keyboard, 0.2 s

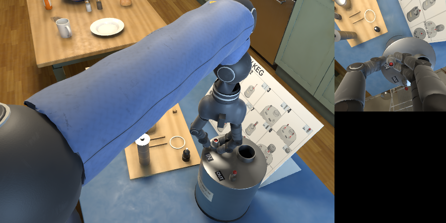R 131 601 443, 0 100 0, 98 0 -18, 17, tips 0 -21 177, 15 17 179, -15 18 178. Base. Camera 845, 0 73 68, 100 0 0

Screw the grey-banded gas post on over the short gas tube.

> s1 q16 z6 thumb 0 -4 0 index 0 4 0 middle 0 4 0
